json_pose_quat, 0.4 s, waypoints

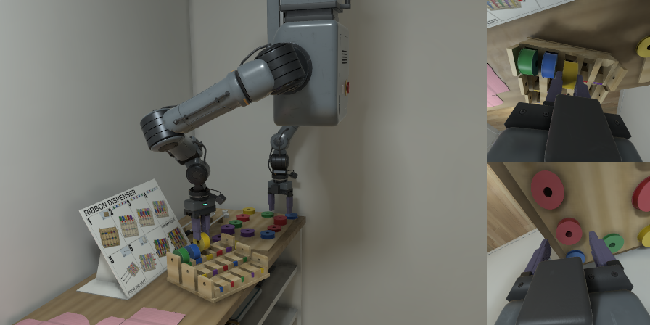R 220 -524 71, 0 0 -100, 95 -33 0, 76. L 363 7 134, 0 0 -100, -47 -88 0, 26. Base. Camera -230 1409 677, 29 -94 -20, -96 -29 -3
{"right": {"position": [0.220, -0.524, 0.071], "rotation": [0.001, 0.814, 0.581, -0.002], "gripper": 0.076}, "left": {"position": [0.363, 0.007, 0.134], "rotation": [0.000, -0.971, 0.240, 0.001], "gripper": 0.026}, "base": [0.000, 0.000, 0.000]}

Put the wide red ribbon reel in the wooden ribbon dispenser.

{"right": {"position": [0.221, -0.524, 0.059], "rotation": [-0.002, 0.815, 0.579, 0.004]}, "left": {"position": [0.362, 0.006, 0.130], "gripper": 0.000}}
